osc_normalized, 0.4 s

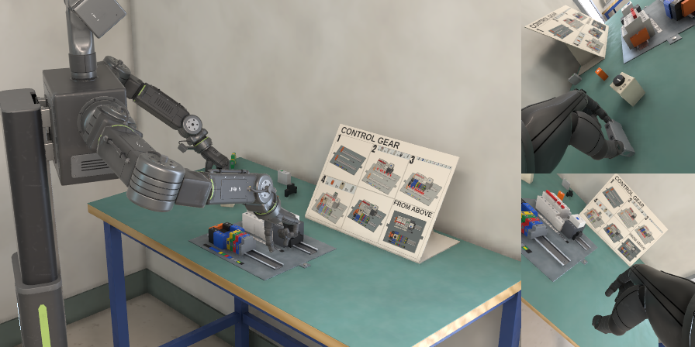R 431 -329 150, 0 1 -100, 90 43 0, 21, tips 12 16 104, 12 62 105, 5 37 62, -9 34 56, -18 33 50. L 491 371 41, 0 0 -100, -77 63 0, 20, tips 13 -17 105, 12 -61 106, 6 -37 62, -8 -34 56, -18 -33 49. Base. Camera -183 -1916 973, 32 88 -35, 94 -34 -1

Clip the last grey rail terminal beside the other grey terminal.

[0.000, 0.000, 0.000, 0.000, 0.000, 0.000, 0.48, 0.000, 0.000, 0.000, 0.000, 0.000, 0.000, 0.000, 0.000, 0.000, 0.000, 0.000, 0.000, 0.000, 0.000, 0.000, 0.003, -0.007, 0.148, 0.000, 0.000, 0.000, 0.95, 0.005, -0.017, -0.012, 0.008, 0.013, -0.011, 0.000, 0.001, -0.012, 0.000, 0.000, -0.013, 0.002, 0.001, -0.008, 0.000, 0.000, 0.000]
